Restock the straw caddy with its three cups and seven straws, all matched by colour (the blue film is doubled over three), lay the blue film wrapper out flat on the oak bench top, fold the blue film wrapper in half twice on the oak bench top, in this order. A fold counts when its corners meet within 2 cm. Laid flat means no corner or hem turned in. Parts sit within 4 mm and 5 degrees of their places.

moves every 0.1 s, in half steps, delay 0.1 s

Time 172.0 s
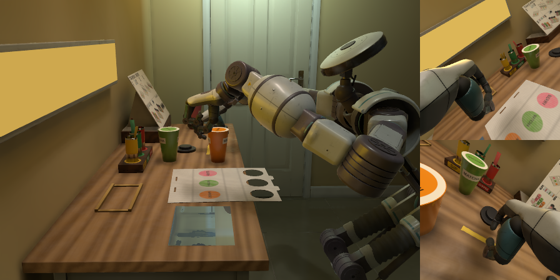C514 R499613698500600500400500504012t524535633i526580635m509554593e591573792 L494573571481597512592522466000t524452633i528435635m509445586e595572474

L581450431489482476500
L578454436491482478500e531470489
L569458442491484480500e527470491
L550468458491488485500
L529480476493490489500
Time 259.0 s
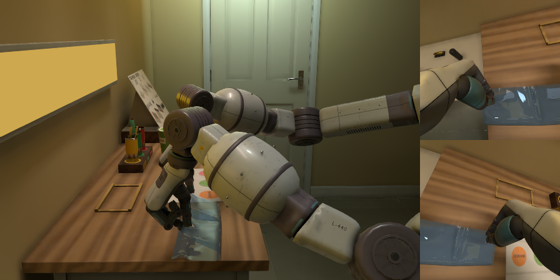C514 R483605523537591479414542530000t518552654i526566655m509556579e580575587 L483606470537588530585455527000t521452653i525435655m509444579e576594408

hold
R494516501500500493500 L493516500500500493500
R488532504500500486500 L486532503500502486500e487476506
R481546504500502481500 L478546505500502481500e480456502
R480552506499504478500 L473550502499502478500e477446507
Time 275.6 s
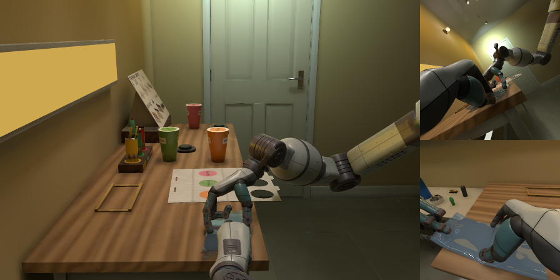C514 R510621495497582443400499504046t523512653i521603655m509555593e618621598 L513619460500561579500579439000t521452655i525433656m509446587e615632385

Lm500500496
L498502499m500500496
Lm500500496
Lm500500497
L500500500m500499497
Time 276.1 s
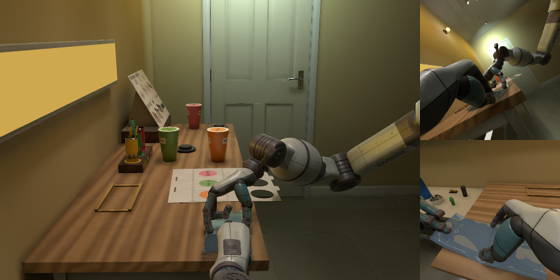C514 R510621495497582443400499504046t523512653i521603655m509555593e618621598 L513619459500561579500579439000t521450654i524432656m509446581e615632385

L500488507498498496500
Rt498497501 L498474518493498493500m500498499
L498450534484496488500
L497434546477492483500
L498428556471488486500
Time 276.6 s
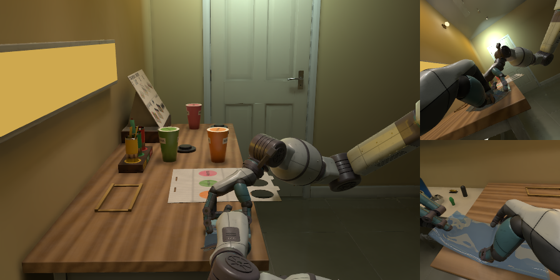C514 R510621495497582443400499504046t524512654i521604655m509555593e618620598 L513611465502568573507573432000t521450654i524432656m509444579e611628383

L501432562465488488500
Rt497497499 L502440565459488491500
Ri500499500 L501450569457488494500
L501460574455490496500
L503472578456492498500
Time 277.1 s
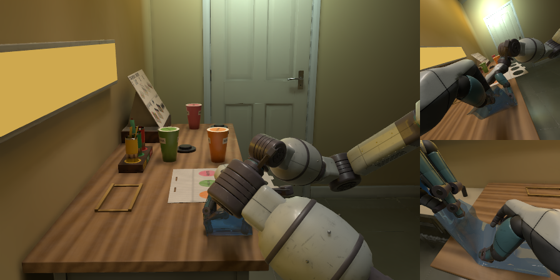C514 R510621495497582443400499504047t524512653i521604655m509555593e618621598 L514596481503589545521544412000t521451654i524432656m509444579e595611382

L502480565464494501500
L502488546475496503500
L501494522486498500500
Rt496499500 L499498506494500501500
hold
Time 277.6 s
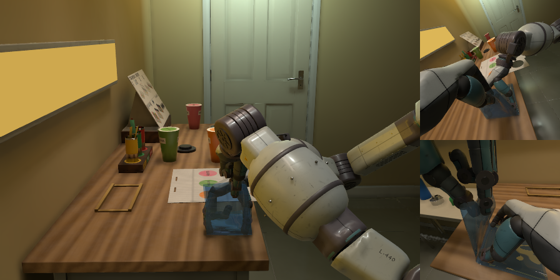C514 R510621495497582443400499504047t524512653i522604655m509555593e618621598 L515592492502598521524520405000t521451654i524432656m509444579e586601388

L498500499
hold
Ri500499500
Rt496499500
Ri500498500
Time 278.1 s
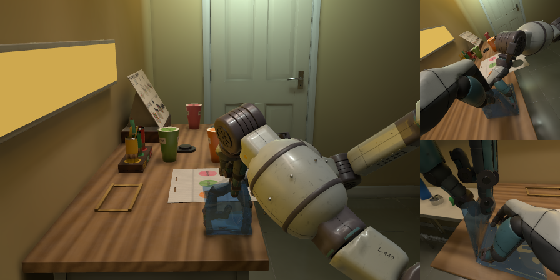C514 R510621495497582443400499504047t524512653i521604655m509555593e618621598 L515592492501598521524520405000t521451654i524432656m509444579e586601387

hold
hold
R501498506
R503482518t496500500 L499502502
R516466543507500504500i499500500e509472541 L500504512494500499500
R533458568513500506500t500501500i500501500 L504508524486500500500
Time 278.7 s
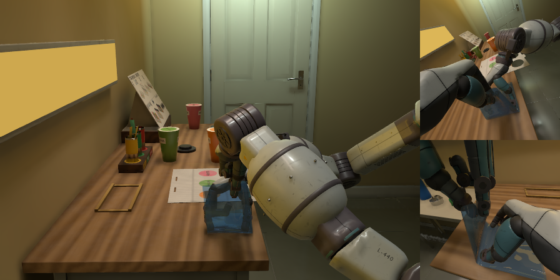C514 R511618499496583444400498504046t520512653i521602655m509555593e619618602 L515593493502598520524519405000t521451654i524432656m509444579e585601388

R547464584519500507500t501501500 L506512539476500501500
R552474590522500507500 L507518549468498501500
R552478590523500505500 L504520554466498502500
R553478588523500505500 L503522552466498502500
R555476589525500506500 L505526548466498502500
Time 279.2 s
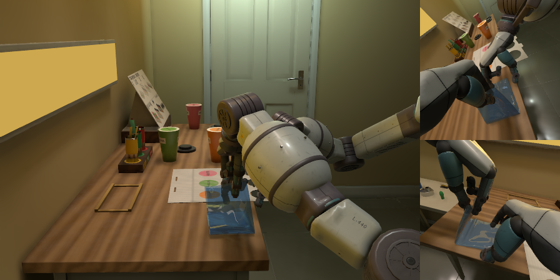C514 R525610523490592462401491504046t521512653i521603655m509555593e631607622 L516598504500600493525493403000t521451654i524432656m509444579e576591400

R555478589525502506500e559436572 L505532545464500501500
R553476588523502505500 L503536544466500502500
R555480589523500505500 L501540540467500503500
R556480587525500506500 L502542534470500502500
R555478586525500506500 L501538529476500501500
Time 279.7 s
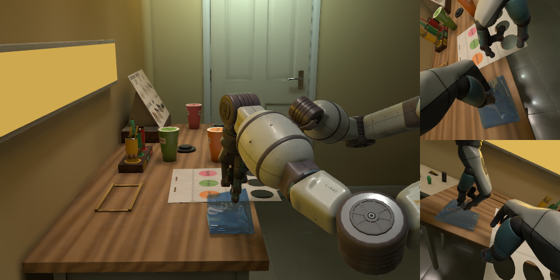C514 R540605548483597483401483502046t521512653i521603655m509555593e650588640 L517608514499593462526464410000t521451654i524432656m509444579e570584417

R551478584523500505500 L500540526480500502500
R549482580520502506500 L501540524482502503500e493488538
R538486559516502505500 L501534522485502502500
R523490538511500502500 L501526517488500500500
R510496518 L499516509
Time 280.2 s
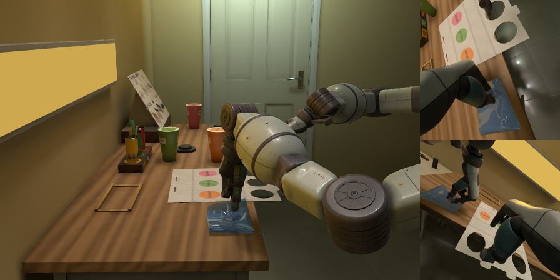C514 R551600566478598500402478500046t521512653i521603655m509555593e667562652 L517617520499585448526450417000t521451654i524432656m509444579e568581428

L499508502497500501500
hold
hold
hold
hold
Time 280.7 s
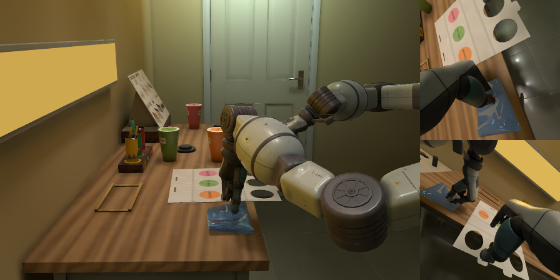C514 R551600567479598500402479500046t521512653i521603655m509555593e668560652 L517618520498585447526449418000t521451654i524432656m509444579e568581428

L500500500
L502498501
hold
hold
hold
L500500504500498500500
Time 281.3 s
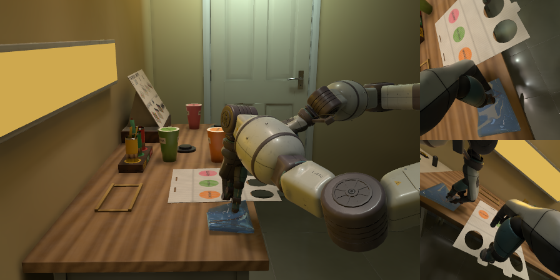C514 R551600567479598500402479500046t521512653i521603655m509555593e668560652 L517617520498585447526449418000t521451654i524432656m509444579e568581428

L497500508500496500500
L499500509500496500500
L499500509500496500500
L499500509500496500500
L499500509500496500500
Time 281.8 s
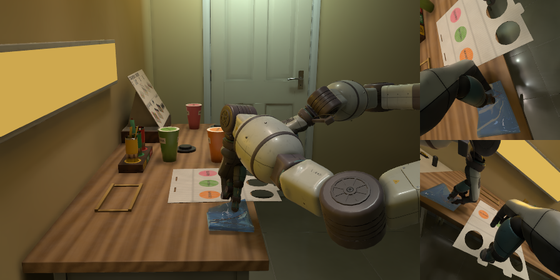C514 R551600567479598500402479500046t521512653i521603655m509555593e668561652 L517618522500585447529449419000t521451654i524432656m509444579e568581431

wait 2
L500500500
hold
Li502514496
L500496500t501492497i501508497m500501503
L500494500t501503499i500498499m500502509
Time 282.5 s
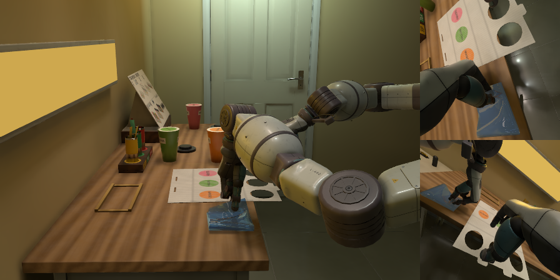C514 R551600567479598500402479500046t521512653i521603655m509555593e668560652 L517617523501585447530449419000t521451654i525433656m509444579e568581432

L500494500t500510499i498486501m500501509
L501498503t501499500i500501500m500500508
L499498516t500501500i500500499m500500507
L500494531t501500500i500503499
L501478540t500506499i499495499
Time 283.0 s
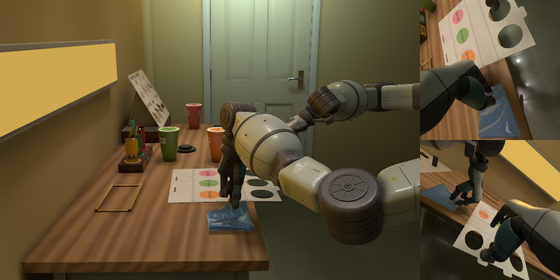C514 R551600567479598500402479500046t521512653i521603655m509555593e668561652 L517616526501585447530449419000t521454654i524430655m509446593e568580435

L502458539502500501500t500509500i499491500e490458524
L500444496514502500500t500511500i499489500e487458461
L500440443529506499500t500512500i499489500e495492402
L498452402539508498500i499492500e512530364
L496464386543508496500e527544352
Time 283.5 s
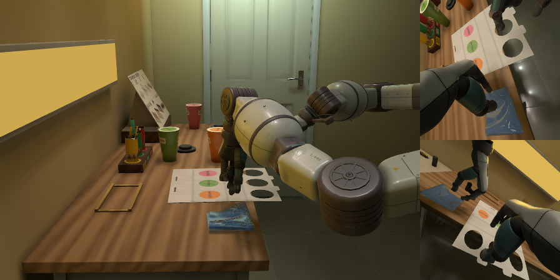C514 R551600567479598500402479500046t521512653i521603655m509555593e668560652 L517603521499593462526464411018t521469653i523415655m509446593e567576421

L496472382543508496500e541558360
L500474384540506497500e553570378
L506478386536502499500
L511482384532496499500
L520486382525486502500
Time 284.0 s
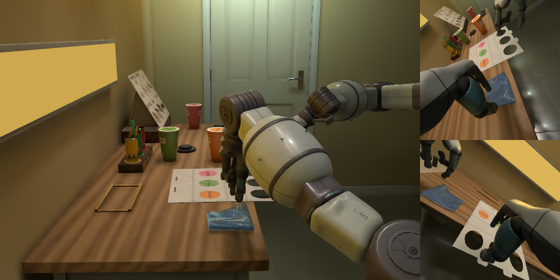C514 R551600567479598500402479500046t521512653i521603655m509555593e668560652 L517596492499600497523497403020t521470653i523414655m509446593e580591388

L526490384519478503500
L531492390517472503500
L534494394514470504500
L535496395511468505500
L534496401510470504500
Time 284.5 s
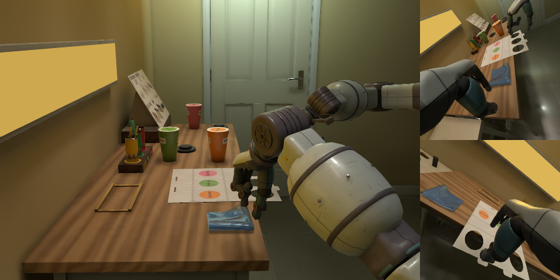C514 R551600567479598500402479500046t521512653i521603655m509555593e668560652 L525594463493599511547513413020t521470653i523414655m509446593e602598359

L525498426508478503500
L515500453504486500500
L506500480
L501500494
hold
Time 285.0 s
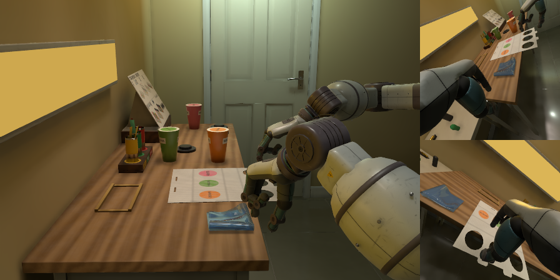C514 R551600567479598500402479500046t521512653i521603655m509555593e668560652 L529593452490598515556518419020t521471653i523414655m509446593e613599348

hold
hold
hold
hold
hold
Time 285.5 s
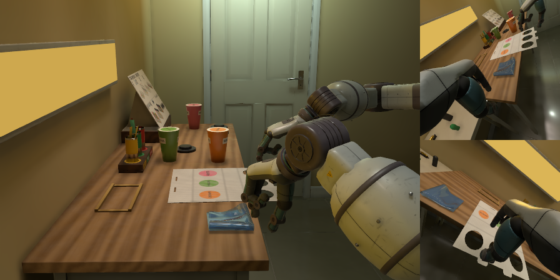C514 R551600567479598500402479500046t521512653i521603655m509555593e668560652 L529593452490599514556517419020t521471653i523414655m509446593e613599348

hold
hold
hold
hold
hold
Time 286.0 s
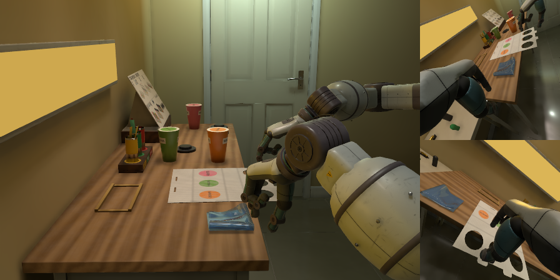C514 R551600567479598500402479500046t521512653i521603655m509555593e668560652 L529593452490599514556517419020t521471653i523414655m509446593e613599349

done
